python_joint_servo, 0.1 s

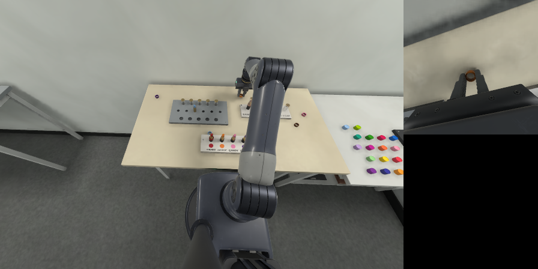R joints 7 64 48 1 63 -8, 693 -80 24, 10 0 -99, 0 -100 0, 23. Torso joints 505. Base. Camera 9 156 664, 50 2 -87, 4 -100 0
arm.servo_j([0.131, 1.110, 0.838, 0.014, 1.092, -0.134])
arm.gripper.move(0.023)
torso.move(0.505)
base.move(0.000, 0.000, 0.000)

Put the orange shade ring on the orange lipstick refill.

arm.servo_j([0.109, 0.967, 1.077, 0.012, 0.997, -0.113])
arm.gripper.move(0.000)
